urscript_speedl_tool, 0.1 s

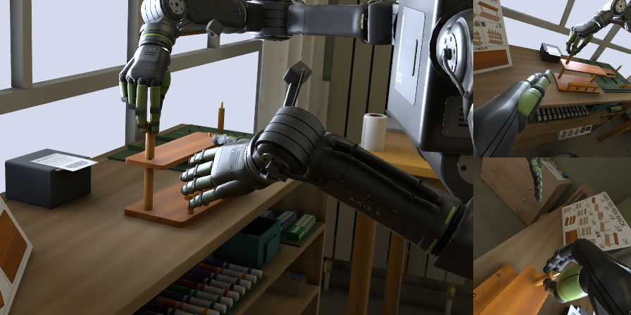R -131 298 1311, 0 100 -5, -17 -5 -98, 8, tips 14 36 124, 24 57 125, 6 60 125, -10 41 57, -22 42 52. L 50 311 1044, 35 57 74, 92 -7 -38, 30, tips 56 -104 74, 27 -144 97, 4 -154 102, -18 -145 97, -40 -123 85. Base. Camera 469, 2 26 97, 100 -6 0

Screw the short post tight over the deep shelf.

speedl(in_tool([0.000, 0.000, 0.000, 0.02, -0.07, 1.41]), a=5) # right
rq_move(255) # right
set_thumb([0.000, 0.000, 0.000]) # right
set_index([0.000, 0.000, 0.000]) # right
set_middle([0.000, 0.000, 0.000]) # right
set_ring([0.000, 0.000, 0.000]) # right
set_little([0.000, 0.000, 0.000]) # right
speedl(in_tool([0.000, 0.000, 0.000, 0.00, 0.00, 0.00]), a=5) # left
rq_move(176) # left
set_thumb([0.000, 0.000, 0.000]) # left
set_index([0.000, 0.000, 0.000]) # left
set_middle([0.000, 0.000, 0.000]) # left
set_ring([0.000, 0.000, 0.000]) # left
set_little([0.000, 0.000, 0.000]) # left
set_base([0.000, 0.000, 0.00])
